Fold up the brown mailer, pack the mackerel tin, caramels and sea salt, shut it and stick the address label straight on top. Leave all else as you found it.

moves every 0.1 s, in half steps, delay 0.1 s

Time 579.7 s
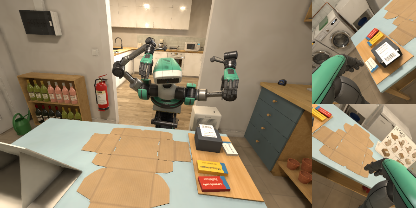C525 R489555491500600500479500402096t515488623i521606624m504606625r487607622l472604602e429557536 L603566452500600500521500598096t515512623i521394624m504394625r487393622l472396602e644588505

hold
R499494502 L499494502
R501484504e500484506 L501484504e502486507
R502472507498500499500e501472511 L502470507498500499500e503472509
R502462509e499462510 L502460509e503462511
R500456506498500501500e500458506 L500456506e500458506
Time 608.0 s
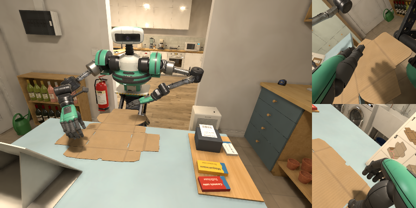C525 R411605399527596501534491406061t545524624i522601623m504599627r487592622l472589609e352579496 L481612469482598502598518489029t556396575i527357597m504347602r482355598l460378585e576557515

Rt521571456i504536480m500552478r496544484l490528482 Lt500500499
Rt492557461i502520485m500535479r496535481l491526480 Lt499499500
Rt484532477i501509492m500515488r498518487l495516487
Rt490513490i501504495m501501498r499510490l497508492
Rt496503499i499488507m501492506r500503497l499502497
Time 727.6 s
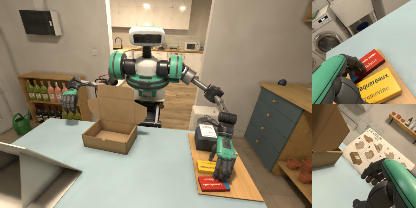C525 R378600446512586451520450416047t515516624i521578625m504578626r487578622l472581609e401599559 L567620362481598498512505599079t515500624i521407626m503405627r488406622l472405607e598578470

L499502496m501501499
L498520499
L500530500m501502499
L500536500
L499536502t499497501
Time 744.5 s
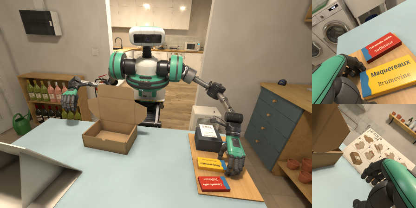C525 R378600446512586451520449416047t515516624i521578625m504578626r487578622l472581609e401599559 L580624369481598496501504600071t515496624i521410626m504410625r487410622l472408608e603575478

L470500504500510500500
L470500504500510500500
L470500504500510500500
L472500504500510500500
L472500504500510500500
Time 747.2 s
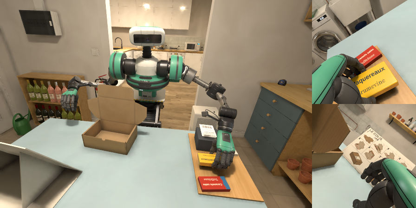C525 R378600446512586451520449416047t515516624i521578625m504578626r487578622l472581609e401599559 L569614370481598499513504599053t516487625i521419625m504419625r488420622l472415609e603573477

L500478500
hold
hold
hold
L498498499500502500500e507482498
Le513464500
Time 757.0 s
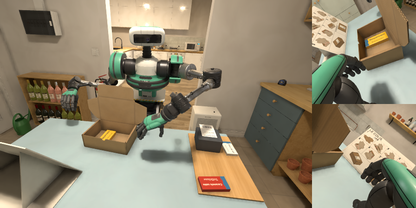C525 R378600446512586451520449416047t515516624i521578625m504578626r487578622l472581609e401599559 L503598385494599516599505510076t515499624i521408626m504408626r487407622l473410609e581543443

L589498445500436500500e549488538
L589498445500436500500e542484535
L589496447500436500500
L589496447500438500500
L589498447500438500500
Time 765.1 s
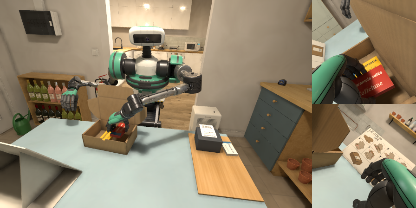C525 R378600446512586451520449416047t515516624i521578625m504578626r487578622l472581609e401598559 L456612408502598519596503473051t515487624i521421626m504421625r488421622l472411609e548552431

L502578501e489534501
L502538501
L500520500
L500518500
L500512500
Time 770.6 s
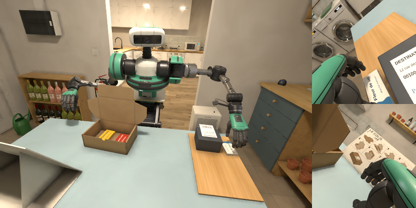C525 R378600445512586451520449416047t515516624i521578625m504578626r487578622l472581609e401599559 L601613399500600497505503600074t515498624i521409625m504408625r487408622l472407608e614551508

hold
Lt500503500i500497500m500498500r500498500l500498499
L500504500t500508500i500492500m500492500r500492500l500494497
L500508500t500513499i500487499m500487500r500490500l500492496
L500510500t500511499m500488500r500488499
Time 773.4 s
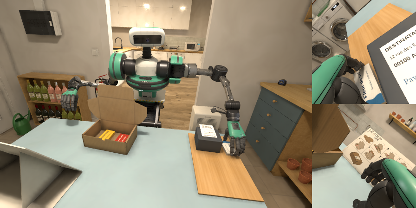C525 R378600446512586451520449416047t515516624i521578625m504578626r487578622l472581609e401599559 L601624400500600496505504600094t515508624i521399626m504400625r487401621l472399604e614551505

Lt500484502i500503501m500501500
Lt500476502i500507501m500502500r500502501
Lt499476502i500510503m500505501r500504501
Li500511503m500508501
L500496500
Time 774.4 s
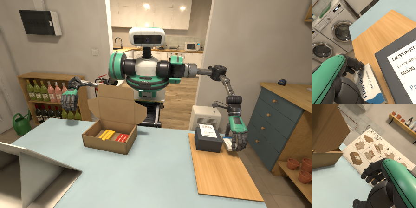C525 R378600446512586451520449416047t515516624i521578625m504578626r487578622l472581609e401599559 L602613400500600496505504600090t515504624i521399626m504399626r488400622l472402606e614551508

hold
hold
hold
Re500498500 L498452499e500508506
L492408500500502500500
L459412498500518500500
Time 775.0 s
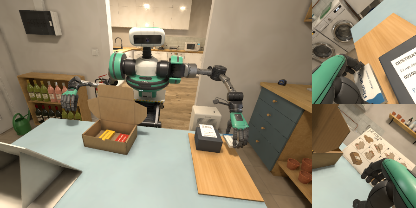C525 R378600445512586451520449416047t515516624i521578625m504578626r487578622l472581609e401599559 L601605399500600496506504600090t515504624i521399626m504399626r488400622l472402606e614551509

L424446496502536501500
L402474492504546501500
L394492492503552503500
L390500492503554503500
L389500494501552502500
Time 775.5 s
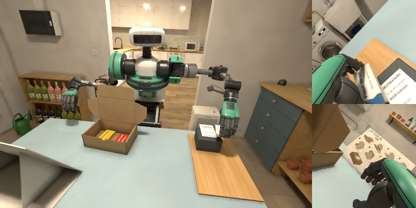C525 R378600445512586451520449416047t515516624i521578625m504578626r487578622l472581609e401599559 L579595398498600499542502591090t515504624i521399626m504399626r488400622l472402606e614549499

L389500494501552502500
L389502494503552503500
L390502492503552503500e482482420
L390500492501554502500e475476415
L390498492501554502500e465478413
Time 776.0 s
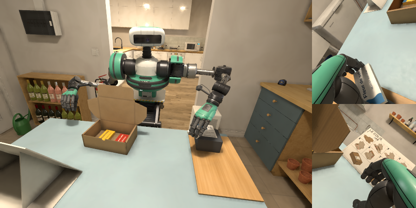C525 R378600445512586451520449416047t515516624i521578625m504578626r487578622l472581609e401598559 L548595397497600503580501560090t515504624i521399626m504399626r488400622l472402606e609545479

L389502494503552503500e458484410
L389502494503552503500e446488407
L390500492501552502500e437492409
L389500494501552502500e428496412
L391500495501552502500e419502416
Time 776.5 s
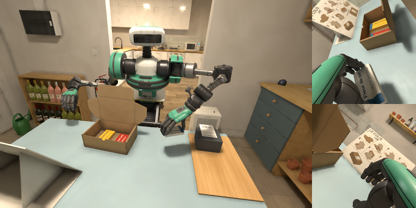C525 R378600445512586451520450416047t515516624i521578625m504578626r487578622l472581609e401598559 L518595395497600507599502514090t515504624i521399626m504399626r488400622l472402606e594542454

L389500494501552502500e409506421
L388502496502550501500e397508426
L387500502502540501500e399506441
L388502511501530502500e405504455
L389502522499516502500e418502467
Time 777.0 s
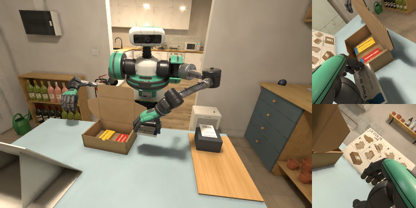C525 R378600445512586451520450416047t515516624i521578625m504578626r487578622l472581609e401598559 L488596394500600510595503470090t515504624i521399626m504399626r488400622l472402606e567543436

L392504528e430500477
L393504531e432500482
L392504533e429500485
L390504532t501477501i499510502m501507500r499504501e426498491
L393508531e421504493
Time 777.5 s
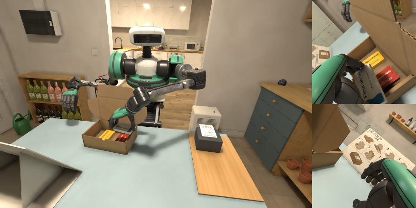C525 R378600446511586451520450416047t515516624i521578625m504578626r487578622l472581609e401598559 L459597402500600510594503466090t515504624i521399626m504399626r488400622l472402606e547543431

L402522527e423514498
L418546524e430524502
L452576515m501506500r500502500e455538503
L484594506e478550504
L502574501e494540500
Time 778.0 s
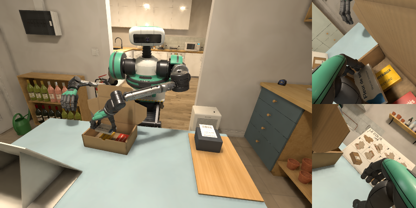C525 R378600446512586451520449416047t515516624i521578625m504578626r487578622l472581609e401598559 L438610408500600510594503466090t515505624i521400626m504400625r487401622l472402606e531551432

L502538499e498520501
L502522499e498512501
L500514500e498508501
L502512501e500506500
Lt500476501i500508502m500505500r501504501
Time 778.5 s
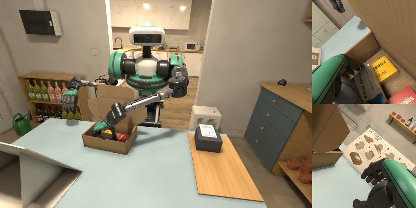C525 R378600446512586451520449416047t515516624i521578625m504578626r487578622l472581609e401598559 L438620408500600509594504466090t515505624i521400626m504400625r487400621l472402606e531555432

hold
hold
L500500500500500500500
hold
hold
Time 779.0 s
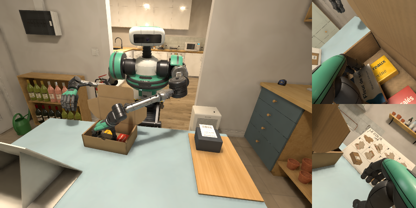C525 R378600446512586451520449416047t515516624i521578625m504578626r487578622l472581609e401598559 L438620408499600509594504466090t515505624i521400626m504400625r487400622l472402606e531555432

hold
L500500500500500500500
hold
hold
hold
R497488482499486498500t500497500i500503500m500503500r500503500l500503500 Lt499483502i500506502m500504501r500502500
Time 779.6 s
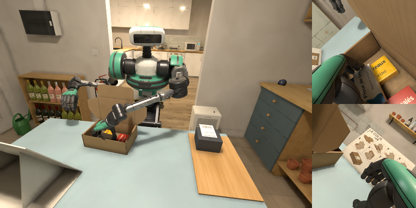C525 R378600446512586451520449416047t515516624i521578625m504578626r487578622l472581609e401598559 L438620408498600509594505466090t515505624i521400626m504400625r487400622l472402606e531555432

R496474465495470496500t500495500i500505500m500505500r500505500l500505500 Lt500495501i500502501m500501500r500501500
R494470457493464496500r500505500l500503500 Lt500501500i500499500m500499500r500499500
R494470457493466494500l500502500 L498496499t500501500i500499500m500499500r500499500l500499499
R493468458493466494500 L501474498501500498500t500501500m500498500r500498500l500498499
R495468459493464496500 L501452498t500502500m500497500r500497500l500497499
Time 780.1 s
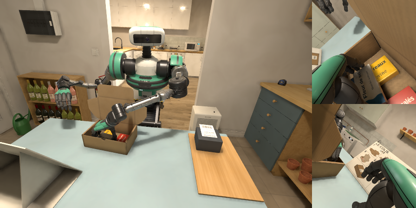C525 R377592435530583453542444429056t515511625i521583625m504582626r487583622l472585609e384596543 L438618408499600509594504466094t515507624i521399626m504398625r487398621l472402605e531554432

R495468459493464496500 L499442496t500506499i500498499m500496500r500495500l500495498
R495468459495466496500 L502440494i500497499l500496498
R494470457495466494500 L521438485i500496499e518466497
R496470457493466494500 L545442476502498499500i500495498l500498499e532466497
R496468457493466496500 L571460471504496499500e553478497
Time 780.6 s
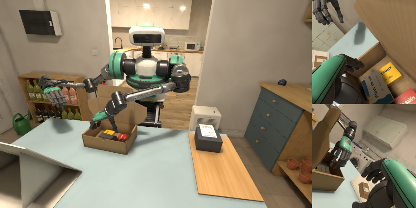C525 R377584424548579461560438449056t515511625i521583625m504582626r487584622l472585609e370588523 L442602404500600510594504467096t515513623i521396625m504394625r487393621l472396603e535546431

R497470462493468496500 L591482475504494499500t500499500e573490499
R497480476497482497500 L601494476505494497500i500499500e579496502
L600496477505496497500e573500507
R500498500500500500500 L600496479505496497500e571500513
L600494479504494499500e567498513
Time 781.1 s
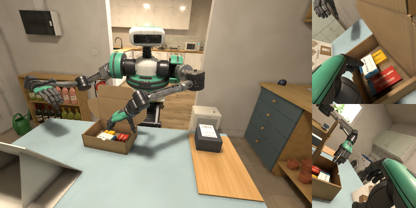C525 R376580419555577467566436460056t515511625i521583625m504582626r487584622l472585609e366581513 L468599398500599513596504472096t515512623i521394624m504394625r487393621l472396602e556544432

L602494478504492499500e570500518
L602492478501492502500e570500523
L601486482500490506500e578498533
L601478488499486512500e584500541
L602474493497482516500e590506554
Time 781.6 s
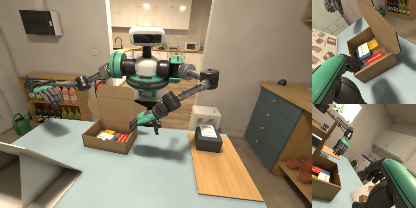C525 R376580419555577467565436460056t515511625i521583625m504582626r487584622l472585609e366581513 L496596393493599514598509481096t515512623i521394624m504394625r487393621l472396602e577544440

L604472495494480519500e590508562
R502500501 L604472495494480521500e581506566
L601470496494480521500
L601470496494480519500
L601472496494478519500
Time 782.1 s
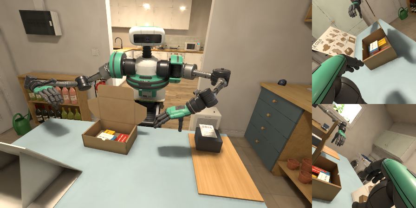C525 R377580419555577467565436460056t515511625i521583625m504582626r487584622l472585609e366581513 L523588392472596504596528498096t515512623i521394624m504394625r487393621l472396602e598546459

L601470496494478521500
L595472497494482521500
L559484499499490512500
L519494499501496504500
hold
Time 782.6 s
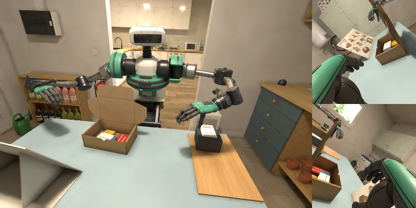C525 R377580419555577467566436460056t515511625i521583625m504582626r487584622l472585609e366582513 L541582391459591496591541510096t515512623i521394624m504394625r487393621l472396602e606548471

hold
hold
hold
hold
R499498502
hold
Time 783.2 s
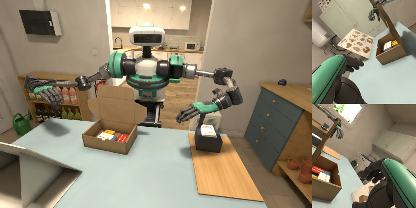C525 R376580419555577467566436460056t515511625i521583625m504582626r487584622l472585609e366581513 L541582391459591496591541510096t515512623i521394624m504394625r487393621l472396602e606548471

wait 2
L500500500
hold
Le499518498
Le499528502
Le498528499
R500498500 Le497524497
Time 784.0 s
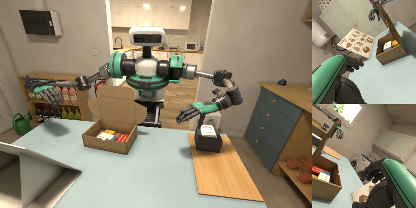C525 R376580419555577467566436460056t515511625i521583625m504582626r487584622l472585609e366582513 L541582391459591496591541510096t515512623i521394624m504394625r487393621l472396602e606552471

Le496528499
Le495528496
Le494530498
Le492534498
Le490536497
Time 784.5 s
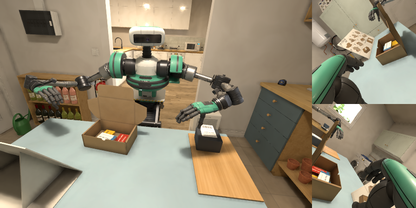C525 R376579419555577467566436460056t515511625i521583625m504582626r487584622l472585609e366581513 L541582391459591496591541510096t515512623i521394624m504394625r487393621l472396602e604560471

Le487542496
Le485542494
Le481544492
Le476548491
Le470550489
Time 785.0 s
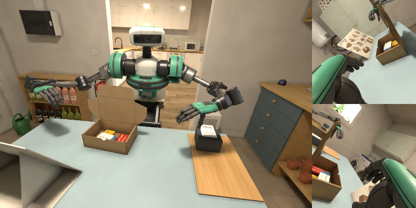C525 R376579419555577467566436460056t515511625i521583625m504582626r487584622l472585609e366581513 L541582391459591496591541510096t515512623i521394624m504394625r487393621l472396602e600572469

Le472544490
hold
hold
hold
hold
hold
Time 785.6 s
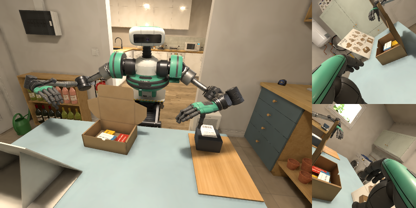C525 R376579419555577467566436460056t515511625i521583625m504582626r487584622l472585609e366581513 L541582391460591496591541510096t515512623i521394624m504394625r487393621l472396602e596578468

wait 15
B498498498
B492492492
B484483484
B476476477
R491500508498500499500 B472473474
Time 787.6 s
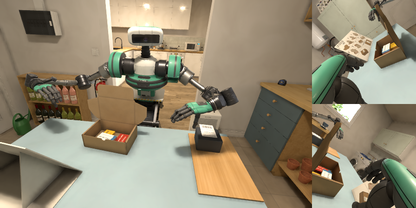C525 R367580430554577465564436457056t515511625i521583625m504582626r487584622l472585609e360581525 L529583395459591498591541506096t515512623i521394624m504394625r487393621l472396602e588578470

B473474474
B477478478
B484485485
hold
hold
